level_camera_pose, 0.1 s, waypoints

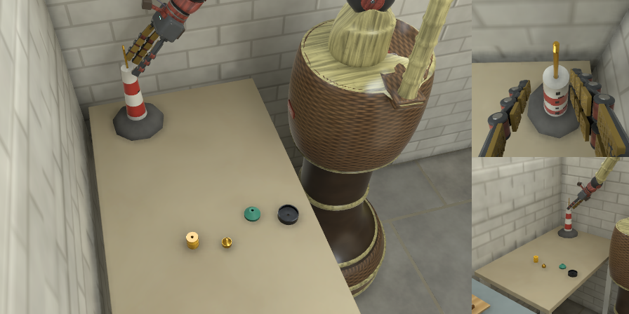R -273 851 1075, -65 74 -20, -29 0 96, 52. Camera 1086, 0 76 65, 100 -1 0
R432713519435574480471500596052

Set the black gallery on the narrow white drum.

R443709513440578482472500596074
